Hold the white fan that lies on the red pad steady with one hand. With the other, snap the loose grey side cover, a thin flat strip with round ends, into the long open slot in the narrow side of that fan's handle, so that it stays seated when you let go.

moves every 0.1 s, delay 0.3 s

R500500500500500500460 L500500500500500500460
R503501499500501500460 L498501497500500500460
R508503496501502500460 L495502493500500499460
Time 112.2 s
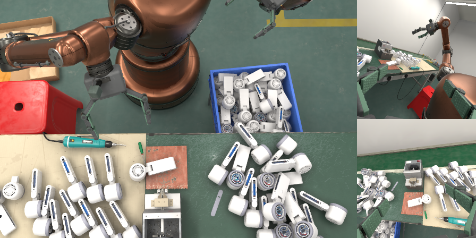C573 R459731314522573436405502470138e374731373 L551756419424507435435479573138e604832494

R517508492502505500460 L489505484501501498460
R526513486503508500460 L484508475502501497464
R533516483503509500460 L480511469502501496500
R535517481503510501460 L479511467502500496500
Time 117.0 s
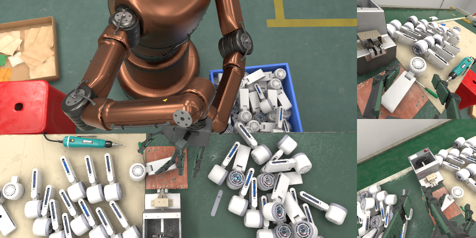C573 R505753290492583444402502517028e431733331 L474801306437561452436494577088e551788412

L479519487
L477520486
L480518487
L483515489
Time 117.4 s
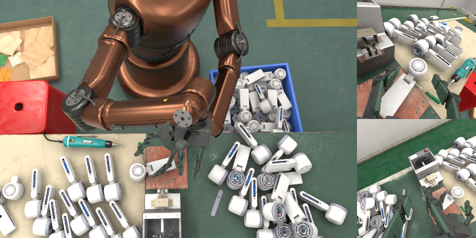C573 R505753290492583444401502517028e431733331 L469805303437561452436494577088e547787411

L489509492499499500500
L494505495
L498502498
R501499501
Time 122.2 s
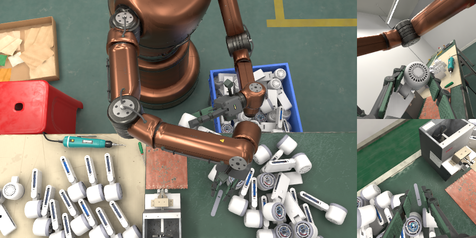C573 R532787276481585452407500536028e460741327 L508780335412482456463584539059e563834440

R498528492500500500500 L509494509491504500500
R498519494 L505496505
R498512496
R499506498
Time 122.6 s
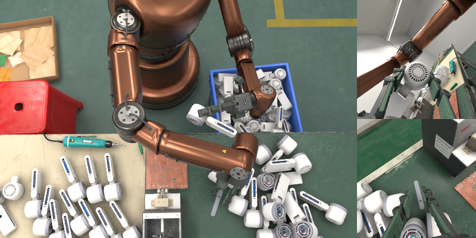C573 R534805272481586452407500537028e462748325 L516775342410472468464591522059e563833440

hold
hold
hold
hold
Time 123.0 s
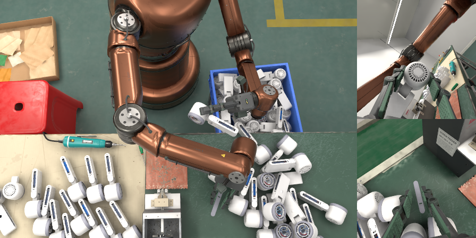C573 R533810271481586452407500537028e462751324 L517775342409471470465591520059e563833439

hold
hold
L499500501
hold
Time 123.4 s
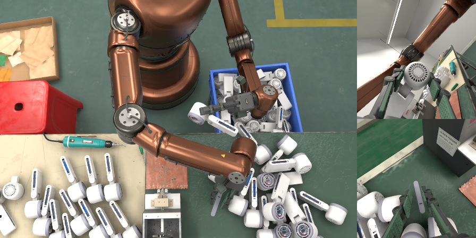C573 R534810271481586452407500537028e462751324 L517775342409471470464591520059e563833439

hold
hold
R499503499
R498509498
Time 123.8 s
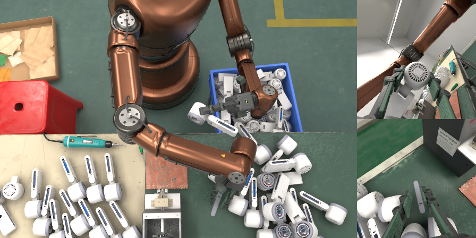C573 R533810271481586452407500537028e462751324 L517775343409471470464591520059e563833439

R497515495
R497519494
R497517495
R498514496 L500499501499500500500
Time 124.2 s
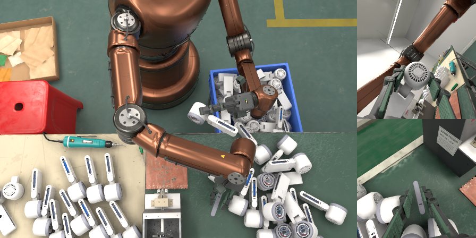C573 R533811270481586452407500537028e462752324 L517775343409471470464591520059e563833439

R498509498
R499506498
hold
hold
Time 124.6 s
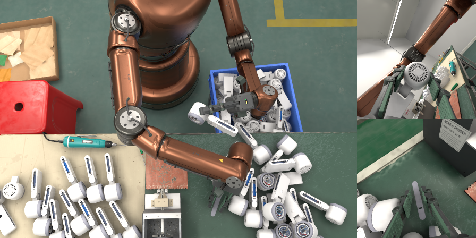C573 R532817268481586452407500537028e462754324 L517775343409471470464591520059e563833439

hold
R499503499500500500490
R499503499500500500490
R499504499500500500490
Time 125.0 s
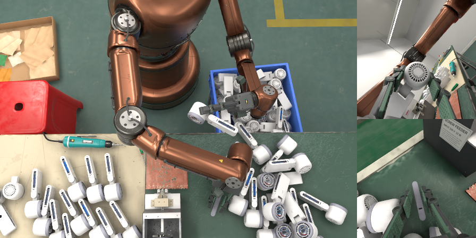C573 R532818268481586452407500537027e462755324 L517775343409471470464591520059e563833439

R499503500500500500490
hold
hold
hold
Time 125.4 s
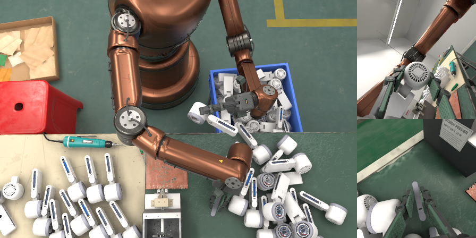C573 R532818268481586452407500537017e461755324 L517775343409471470464591520059e563833439

hold
R500500500
R500497500
R500488501
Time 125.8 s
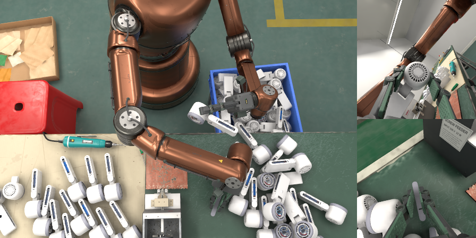C573 R532818268481586452407500537015e461755324 L517775343409471470464591520059e563833439

R499475501e499487502
R500459502500499500500e498479504
R500449503500498500500
R501444505500494500500
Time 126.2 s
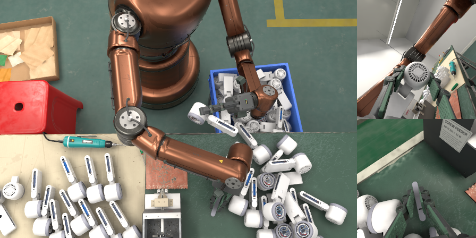C573 R532816268481586452407500537015e461755324 L517775342409471470464591520059e563833439

R500442508500489500500
R500442512500483500500
R501443514500479500500
R501444515500478501500
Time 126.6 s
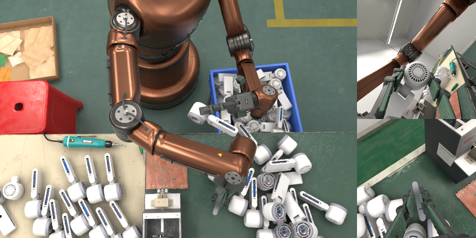C573 R532799269483586451405500532015e460747325 L517775343409471470464591520059e563833439

R501445515500477501500
R501445516500477500500
R500446517500477500500
R501452521500477500500
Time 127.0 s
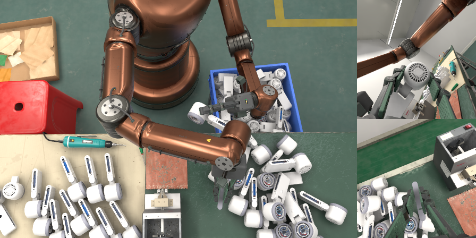C573 R533778274496586448400500508015e453739326 L517775343409471470464591520059e563833439

R502461528500477500500
R502475537500478500500
R502485547500477500500
R501494553501477501500
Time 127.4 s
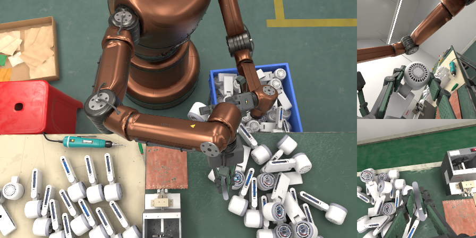C573 R533760280511586449402500479015e446734328 L517775343409471470464591520059e563833439

R501498556501477501500e477498504
R502500557501477500500
R502500558501477500500
R502499559502477500500
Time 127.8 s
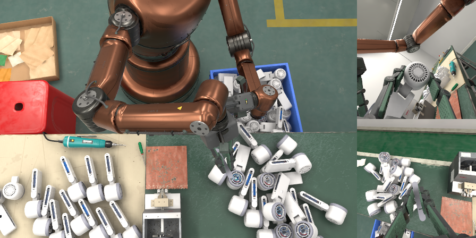C573 R533755296524585454412499453015e439732329 L517775343409471470464591520059e563833439

R502499558502477501500
R502497556501478501500
R501496552501479500500
R501495541501484500500
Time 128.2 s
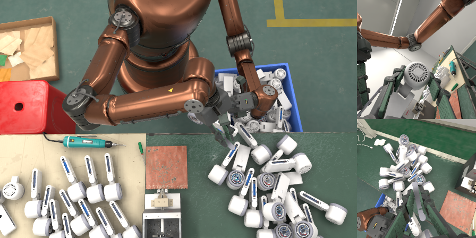C573 R534755317536585462429499430015e432732331 L517775343409471470464591520059e563833439

R501496529501488500500
R501498516
hold
hold
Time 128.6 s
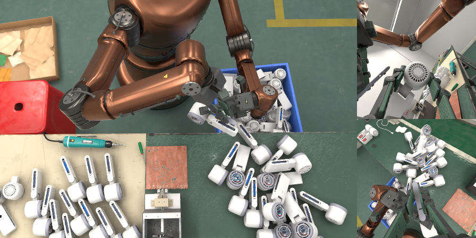C573 R534753334543585472447499415015e429732331 L517775343409471470464591520059e563833439

hold
R501501496
R502504492
R504510485500499500500
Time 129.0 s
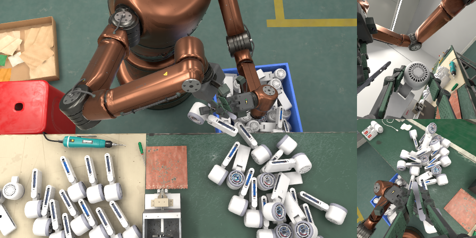C573 R534753337544586474450499413015e429732331 L517775343409471470464591520059e563833439

R505515482
R504518483
R503517487
R501515493
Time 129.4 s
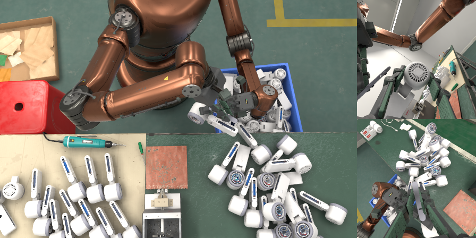C573 R535755333544586474451499413015e429733331 L517775343409471470464591520059e563833439

R501512498
R500508500
R500505501
hold
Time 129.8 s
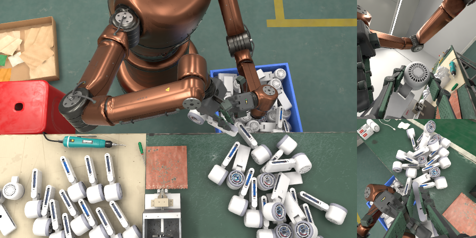C573 R537761329545586474451500413015e428736330 L517775343409471470464591520059e563833439

R500501501500500500510
R500500501500500500507
hold
hold
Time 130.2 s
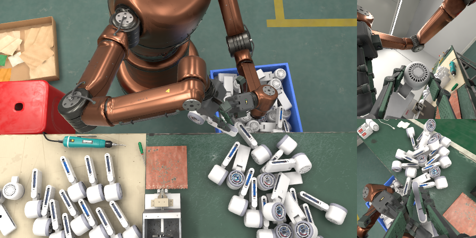C573 R537763329545586474451500413016e427736330 L517775343409471470464591520059e563833440

R500499500
R500495500
R500492500
R500492501
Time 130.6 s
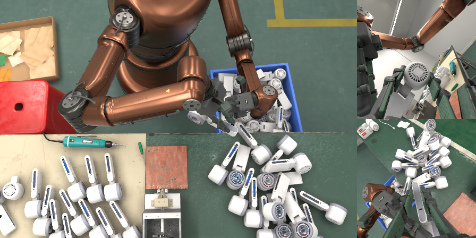C573 R537763329545586474451500413023e427736330 L517775343409471470464591520059e563833439

hold
hold
hold
R500499501500500500478
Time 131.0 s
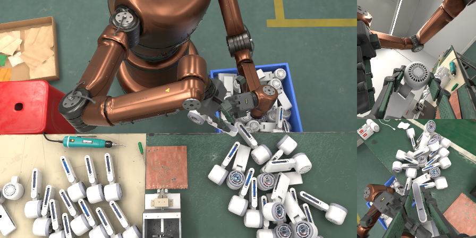C573 R537761329545586474451500413023e427736330 L517775343409471470464591520059e563833439

hold
hold
hold
hold
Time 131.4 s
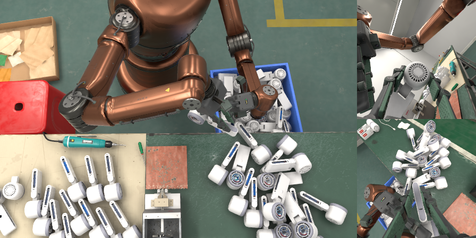C573 R537761329545586474451500413022e428736330 L517775343409471470464591520059e563833439

hold
hold
R500502500e497499501
R500505500e498497502
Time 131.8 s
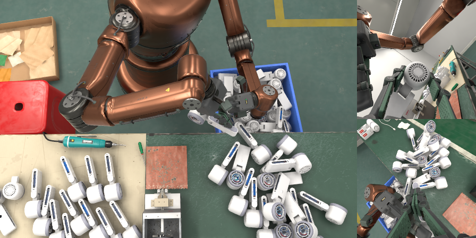C573 R537761329545586474451500413000e428736330 L517775343409471470464591520059e563833439

R499507500e497500501
R499506501e496502500
R500504501e499501500
R500502501
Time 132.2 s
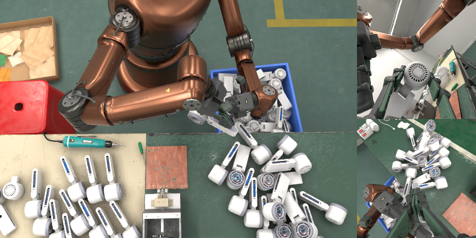C573 R537762328545586474451500413000e427736331 L517775343409471470464591520059e563833439

R500498501
R499493501500500500534
R500490501
R500489501
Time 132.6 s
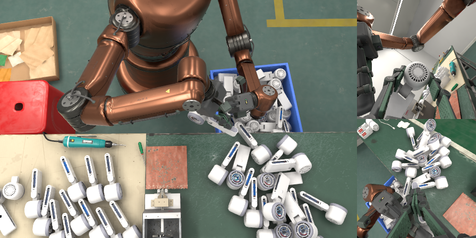C573 R537764329545586474451500413000e426736331 L517775343409471470464591520059e563833440

R500492501
R500495501
hold
hold
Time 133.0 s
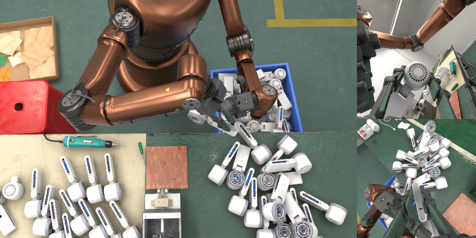C573 R537761329545586474451500413020e427735331 L517775343409471470464591520059e563833439

hold
hold
hold
R500494500500500500520
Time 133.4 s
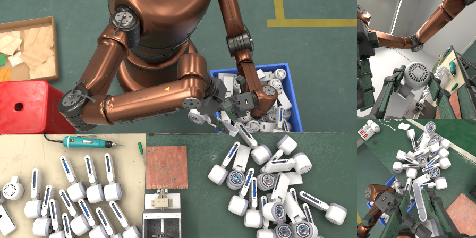C573 R537760329545586474451500413040e427735331 L517775343409471470464591520059e563833439

R500488499
R500480495
R500475490
R500470480 L499499500
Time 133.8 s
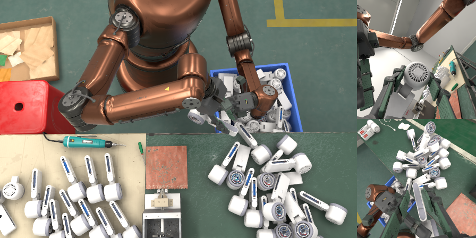C573 R537759329545586474451500413040e428735331 L517775343409471470464591520059e563833439

R501468473500500500500 L497500498502499500500
R501472468 L494502495505498500500
R501479468 L490505492508497499500
R500486474 L484508488512496499500e496504501
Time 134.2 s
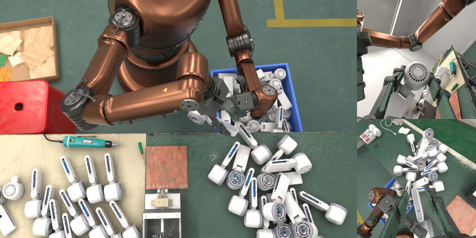C573 R537750324545586475451500413049e430733331 L517775343409471470464591520059e563833439

R500490482 L479510484516495499500
R500495491 L474511481519494499500
R500497496 L473512479521493499500
L473512478521492499500
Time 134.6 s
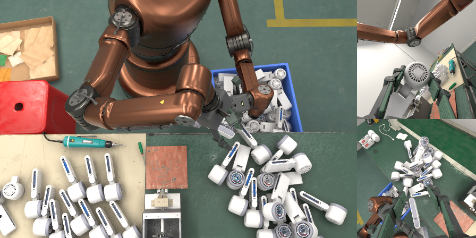C573 R537743314545586476451500413060e433732330 L514777340410475465464589527059e562834440

L473513478521492499500
L473513478521493499500
L473514479522493499500
L473514479522493498500
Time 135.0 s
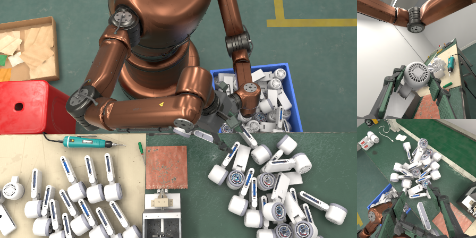C573 R537742311545586475451500413060e434732330 L503782331414487451461579547059e562833439

L473514479522492498500
L474513478521492498500e502475482
L474513478521492499500
L473513479522493499500
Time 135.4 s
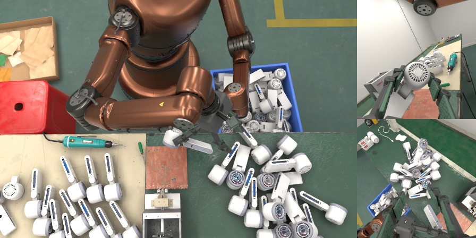C573 R537742311545586475451500413060e434732330 L493787323418502443458565564059e564829436

L473513479522493499500
L473513479522493498500
L473513479521493498500
L473513479521492498500
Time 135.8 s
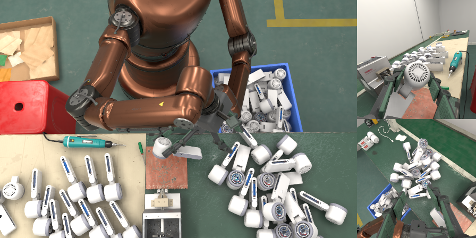C573 R537742311545586475451500413060e434732330 L484792316423519439452546575059e564820429

L473513479522492498500
L473513479522492498500
L474513479521493499500
L475515481520493499500
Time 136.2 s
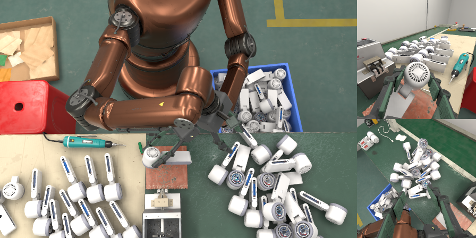C573 R537742311545586475451500413060e434732330 L474797308429537440446526580059e559807420

L479517484518493499500
L484519489515494498500
L489520492512496498500
L494520496508497499500
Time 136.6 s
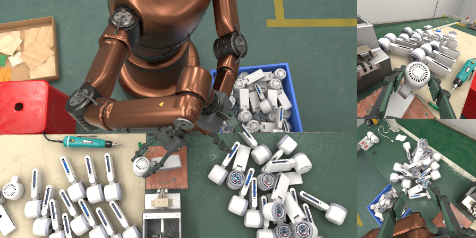C573 R537742311545586475451500413060e434732330 L465802300434552446440505580059e547792412

L497517499
L500512500
L501507501501500500529
hold
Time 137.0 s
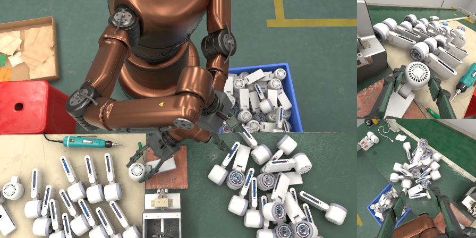C573 R537742311545586475451500413060e434732330 L461810297437560451436495577059e535783409

hold
hold
L500500500
hold
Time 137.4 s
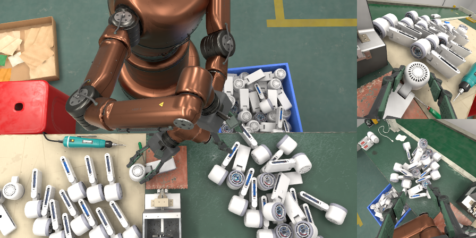C573 R537742311545586475451500413060e434732330 L461812297437561452436494576067e534784410

hold
hold
L503496503
L507492506
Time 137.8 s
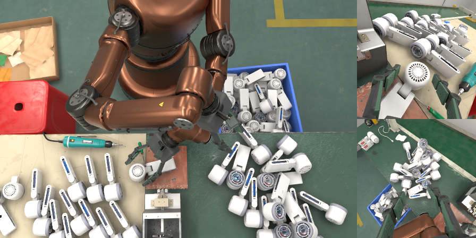C573 R537742311545586475451500413060e434732330 L461813297437561452436494576088e534784410

L514486511
L520481515
L524474520
L527467522e537503505
